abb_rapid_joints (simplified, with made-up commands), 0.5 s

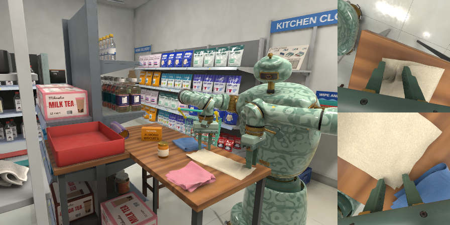R joints 122 30 -92 105 -116 110 -13, 537 -99 25, 0 0 -100, 80 -61 0, 33. L joints 122 36 -92 113 135 -111 31, 513 131 26, 0 1 -100, 99 14 0, 33. Torso joints 106. Base. Camera 1204 545 374, -57 -80 -20, -82 58 2
T_ROB_R: MoveAbsJ [122.1,29.5,-92.5,105.0,-116.3,109.9,-12.9], v10, fine, tool0;
T_ROB_R: g_MoveTo 32.9;
T_ROB_L: MoveAbsJ [122.3,36.4,-91.9,113.5,134.9,-110.9,31.0], v10, fine, tool0;
T_ROB_L: g_MoveTo 32.8;
Set_torso [106.4];
Set_base [0.0,0.0,0.0];

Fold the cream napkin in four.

T_ROB_R: MoveAbsJ [126.7,28.7,-91.4,99.3,-114.5,114.7,-10.7], v100, fine, tool0;
T_ROB_R: g_MoveTo 45.1;
T_ROB_L: MoveAbsJ [128.7,38.6,-92.7,110.1,142.1,-114.0,35.8], v100, fine, tool0;
T_ROB_L: g_MoveTo 44.6;
Set_base [0.0,0.2,0.0];
